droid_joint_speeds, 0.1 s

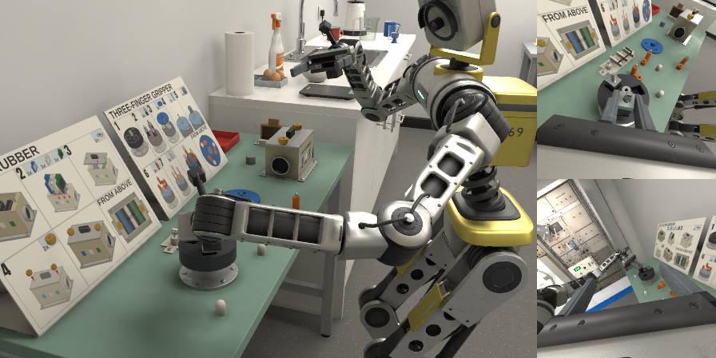R joints 29 52 -4 142 -87 48 12, 352 -90 354, 41 91 -7, 88 -42 -25, 110. L joints 49 51 -30 62 -70 86 -76, 541 323 121, 23 -79 -56, -96 -28 0, 24. Torso joints 368. Base. Camera 345 1186 603, 9 -92 -39, -100 -10 1

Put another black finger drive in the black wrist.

[0.00, 0.00, 0.00, 0.00, 0.00, 0.00, 0.00, 0.00, -0.05, -0.02, 0.00, -0.04, 0.00, -0.03, -0.08, 1.00, 0.000, 0.000, 0.000, 0.00]
